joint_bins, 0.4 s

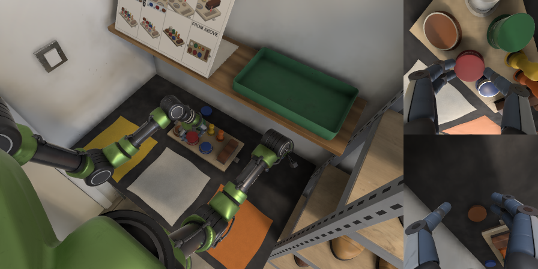R joints 6 23 84 -11 -68 -164, 668 -299 71, 0 0 -100, -93 36 0, 73, tips 0 -46 145, 12 45 146, -12 44 146. L joints -15 12 96 18 -72 153, 574 54 51, 0 0 -100, 75 -67 0, 49, tips 0 32 145, 12 -35 147, -12 -34 147. Torso joints 599. Base. Camera 131 -308 991, 43 30 -85, 59 -80 1

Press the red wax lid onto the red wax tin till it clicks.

128 128 128 128 128 128 149 128 128 128 128 128 128 128 128 128 128 128 126 128 130 127 70 128 128 128 128 128 128 128 128 128 128 128 128 128
